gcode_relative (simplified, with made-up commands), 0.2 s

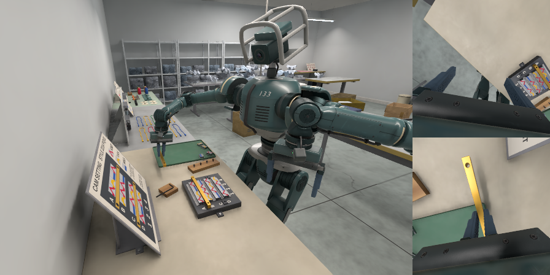R 449 -315 83, 10 -1 -100, 98 -18 10, 13. L 297 349 233, 0 0 -100, 39 -92 0, 110. Base. Camera 752 634 574, -49 -79 -38, -85 53 0

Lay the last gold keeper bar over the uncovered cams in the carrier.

T1 G91 G1 X-16.6 Y45.9 Z0.2 A-0.4 B-1.7 C0.0 S6.8
